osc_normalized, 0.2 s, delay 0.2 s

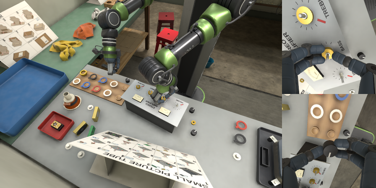R 484 -229 165, 0 0 -100, -90 -43 0, 17, tips 0 -17 129, 12 17 130, -12 17 130. L 480 49 118, 0 -1 -100, -85 53 -1, 12, tips 0 14 129, 12 -16 131, -12 -14 130. Base. Camera 853 184 703, -48 -34 -81, -54 84 -4

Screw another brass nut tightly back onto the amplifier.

[0.000, 0.000, 0.000, 0.000, 0.000, 0.000, 0.97, 0.000, 0.000, 0.000, 0.000, 0.000, 0.000, 0.000, 0.000, 0.000, 0.005, 0.002, -0.005, 0.000, -0.001, -0.664, 1.00, 0.000, 0.000, 0.000, 0.000, 0.000, 0.000, 0.000, 0.000, 0.000, 0.000, 0.000, 0.000]
